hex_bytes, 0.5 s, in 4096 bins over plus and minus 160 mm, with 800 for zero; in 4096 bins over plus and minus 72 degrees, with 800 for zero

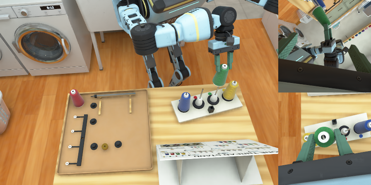R 308 749 615, 12 87 -49, -97 -1 -24, 41. L 541 691 645, -91 38 -15, -19 -73 -65, 110. Base. Camera 1008, -5 83 56, 100 6 0

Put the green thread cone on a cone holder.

64D802BC0800800800B78800800800800800800000800800800
